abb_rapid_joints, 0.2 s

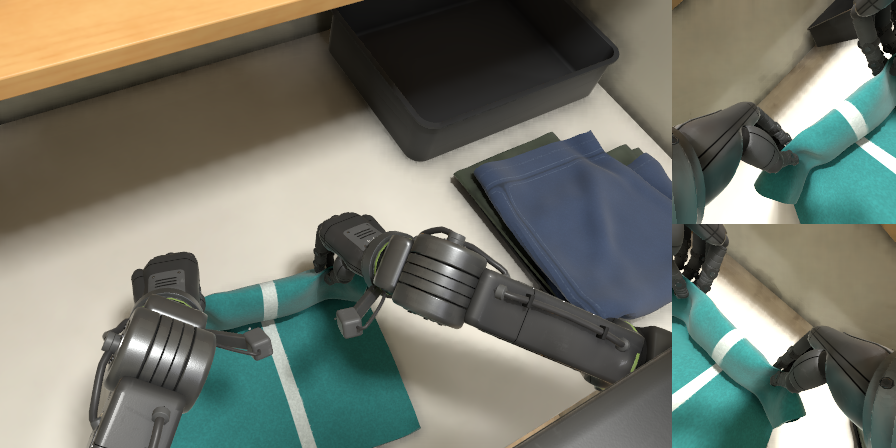R joints -3 15 -44 118 -21 -71 50, 398 -31 88, 14 9 -99, 99 0 15, 3, tips 13 28 105, 18 43 106, 2 45 107, -10 36 101, -23 40 92. L joints 0 35 -34 119 9 -55 34, 427 122 88, 12 -12 -99, -95 27 -15, 5, tips 12 -24 105, 18 -41 105, 3 -42 106, -11 -38 103, -23 -39 92. Torso joints 840. Base. Camera 129 203 737, 41 -36 -84, -49 -86 13
T_ROB_R: MoveAbsJ [-2.6,14.8,-43.7,117.8,-21.0,-70.7,49.6], vmax, fine, tool0;
T_ROB_R: g_MoveTo 3.3;
T_ROB_R: Set_thumb [12.7,27.7,105.4];
T_ROB_R: Set_index [18.2,42.5,105.7];
T_ROB_R: Set_middle [2.4,44.6,106.5];
T_ROB_R: Set_ring [-10.1,35.7,100.6];
T_ROB_R: Set_little [-23.2,39.9,91.9];
T_ROB_L: MoveAbsJ [0.0,34.7,-34.2,118.8,9.2,-54.5,33.7], vmax, fine, tool0;
T_ROB_L: g_MoveTo 4.9;
T_ROB_L: Set_thumb [12.1,-24.1,105.1];
T_ROB_L: Set_index [17.8,-41.2,105.2];
T_ROB_L: Set_middle [3.1,-41.9,105.9];
T_ROB_L: Set_ring [-11.1,-38.4,102.5];
T_ROB_L: Set_little [-23.3,-39.3,91.9];
Set_torso [840.3];
Set_base [0.0,0.0,0.0];

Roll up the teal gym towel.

T_ROB_R: MoveAbsJ [4.5,12.8,-40.2,113.3,-9.8,-76.4,44.0], vmax, fine, tool0;
T_ROB_R: g_MoveTo 0.0;
T_ROB_R: Set_thumb [19.1,73.2,76.3];
T_ROB_R: Set_index [14.4,17.3,90.8];
T_ROB_R: Set_middle [5.0,28.8,97.8];
T_ROB_R: Set_ring [-9.3,33.3,99.3];
T_ROB_R: Set_little [-22.7,40.6,91.8];
T_ROB_L: MoveAbsJ [10.0,32.4,-36.4,112.4,18.6,-62.1,29.6], vmax, fine, tool0;
T_ROB_L: g_MoveTo 0.5;
T_ROB_L: Set_thumb [19.1,-70.0,78.0];
T_ROB_L: Set_index [14.4,-17.2,90.5];
T_ROB_L: Set_middle [4.8,-27.8,97.9];
T_ROB_L: Set_ring [-9.7,-33.1,99.9];
T_ROB_L: Set_little [-23.1,-40.1,91.9];
Set_base [0.1,0.0,0.0];
